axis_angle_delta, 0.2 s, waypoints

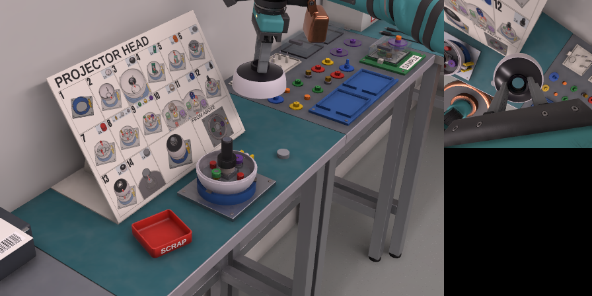R 766 -177 173, 7 8 -99, 76 -65 0, 40. Camera -72 837 803, 57 -61 -55, -73 -69 1

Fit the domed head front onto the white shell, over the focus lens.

position: -3.0 5.6 1.1; rotation: -0.46 0.38 -0.80 1.1; gripper: 3.0
